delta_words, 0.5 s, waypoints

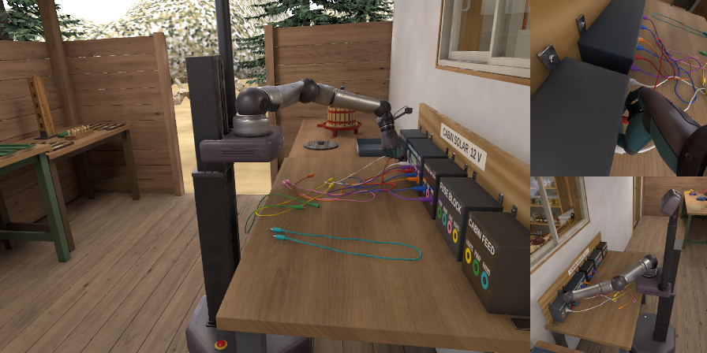R 562 464 1540, 40 91 8, -27 21 -94, 6, tips 14 32 106, 18 63 108, 7 45 62, -10 43 56, -22 42 51. Base. Camera 1309, -2 32 95, 100 5 0

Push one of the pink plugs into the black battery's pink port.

R left 71 up 28 away 20 tipnear 2 ccw 21 open 1t504499500i500500500m500499511r500498508l501498506 B499500500
